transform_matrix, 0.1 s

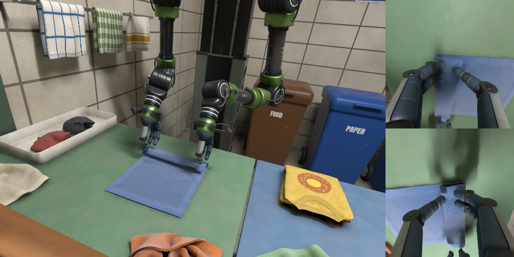R 382 -119 858, 2 0 -100, -100 0 -2, 15, tips 0 -16 146, 12 16 146, -12 16 147. L 380 93 856, 2 0 -100, 100 0 2, 16, tips 0 17 145, 12 -16 146, -12 -16 146. Base. Camera 1011 264 1273, -86 -29 -43, -36 93 8
right matrix: -0.004 -1.000 0.020 0.382 -1.000 0.004 0.002 -0.119 -0.002 -0.020 -1.000 0.858; gripper: 0.015; thumb: 0.000 -0.016 0.146; index: 0.012 0.016 0.146; middle: -0.012 0.016 0.147
left matrix: -0.001 1.000 0.023 0.380 1.000 0.001 0.001 0.093 0.001 0.023 -1.000 0.856; gripper: 0.016; thumb: 0.000 0.017 0.145; index: 0.012 -0.016 0.146; middle: -0.012 -0.016 0.146
base: 0.000 0.000 0.000

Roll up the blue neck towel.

right matrix: -0.003 -1.000 0.024 0.377 -1.000 0.003 -0.002 -0.119 0.002 -0.024 -1.000 0.857
left matrix: -0.001 1.000 0.026 0.376 1.000 0.001 -0.002 0.093 -0.002 0.026 -1.000 0.856
